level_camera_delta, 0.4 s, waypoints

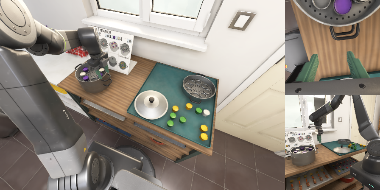R -240 477 514, 0 100 0, 50 0 87, 54. Base. Camera 1446, 0 81 59, 100 0 0

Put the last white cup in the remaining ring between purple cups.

R644525459500508500501 B500500500
